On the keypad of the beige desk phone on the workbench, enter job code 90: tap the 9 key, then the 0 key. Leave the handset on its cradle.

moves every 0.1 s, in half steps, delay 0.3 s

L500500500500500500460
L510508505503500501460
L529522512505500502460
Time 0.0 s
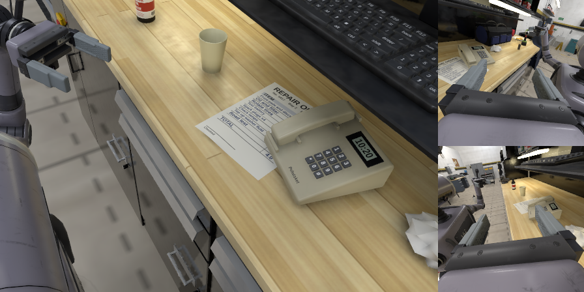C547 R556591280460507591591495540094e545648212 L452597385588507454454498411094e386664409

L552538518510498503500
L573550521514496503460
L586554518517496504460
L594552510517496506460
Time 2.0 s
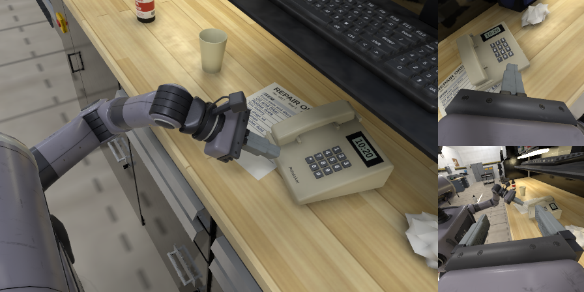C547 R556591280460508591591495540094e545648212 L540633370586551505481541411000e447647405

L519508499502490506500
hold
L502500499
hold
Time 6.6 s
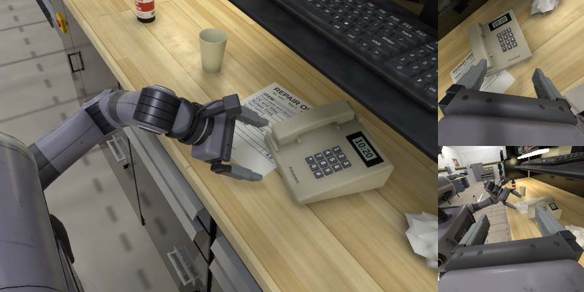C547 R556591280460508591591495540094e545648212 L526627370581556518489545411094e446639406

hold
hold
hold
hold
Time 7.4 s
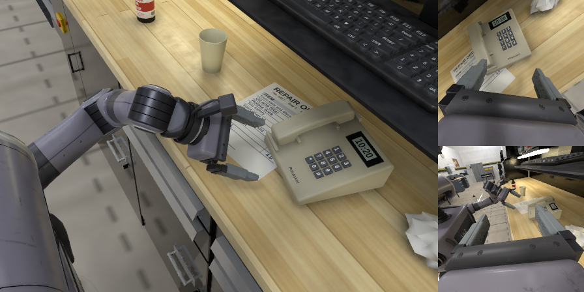C547 R556591280460508591591495540094e545648212 L526628370580557518488545411094e447640406

hold
hold
hold
hold
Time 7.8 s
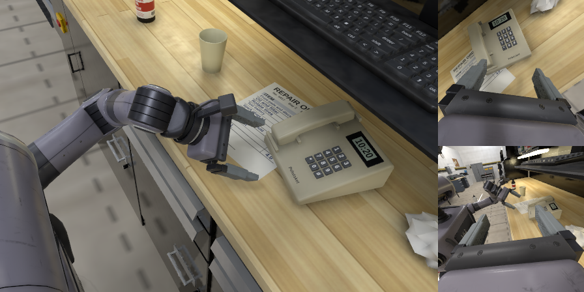C547 R556591280460508591591495540094e545648212 L526628370580557518488545411094e447640406

done
